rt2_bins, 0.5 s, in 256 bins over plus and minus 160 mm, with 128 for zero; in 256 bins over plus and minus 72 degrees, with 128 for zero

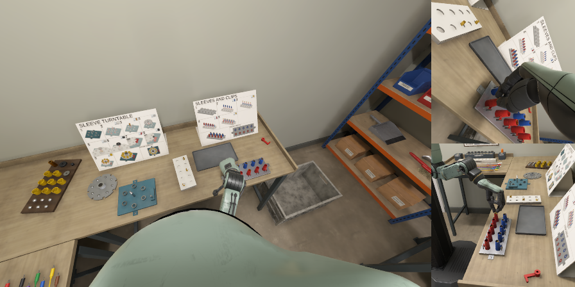R 475 -223 80, 6 -35 -94, 100 6 5, 0, tips 19 48 149, 31 63 150, 8 65 149, -13 49 74. Base. Head -17 52. Camera 102 -22 884, 59 -18 -79, -29 -96 0

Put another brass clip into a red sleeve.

0 128 122 127 157 129 128 255 128 128 128 128 128 128 128 128 128 128 128 128 128 128 128 128 128
